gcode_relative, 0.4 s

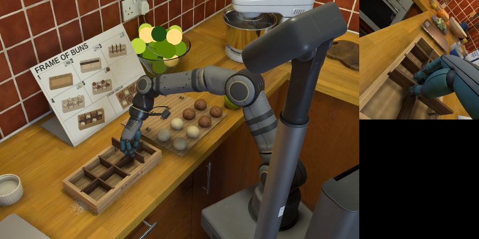R 422 290 63, -4 2 -100, -33 94 3, 1, tips 12 32 105, 20 45 106, 5 46 105. Base. Camera -422 614 927, 67 -39 -63, -51 -86 0

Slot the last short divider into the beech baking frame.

G91 G1 X-1.1 Y0.3 Z-0.9 A0.1 B-0.1 C-0.3 S0.0
